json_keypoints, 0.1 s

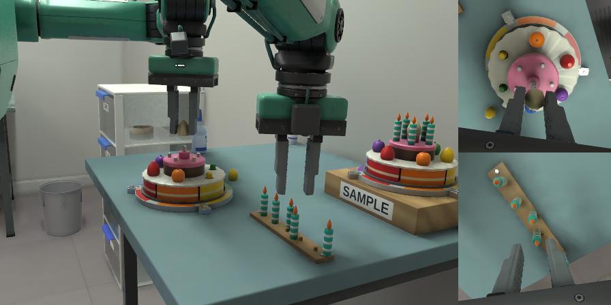R 526 -357 83, 0 1 -100, 95 -31 -1, 27. L 428 -126 125, 0 1 -100, -87 49 1, 22. Camera 248 -854 260, 33 91 -23, 94 -34 3
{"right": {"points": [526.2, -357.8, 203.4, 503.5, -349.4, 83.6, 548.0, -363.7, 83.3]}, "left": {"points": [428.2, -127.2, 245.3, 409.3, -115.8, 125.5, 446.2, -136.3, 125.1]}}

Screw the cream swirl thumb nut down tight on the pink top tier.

{"right": {"points": [527.6, -357.5, 197.6, 505.3, -350.4, 77.6, 549.9, -364.1, 77.6]}, "left": {"points": [430.1, -127.3, 238.2, 420.6, -122.5, 118.3, 438.3, -131.9, 118.2]}}
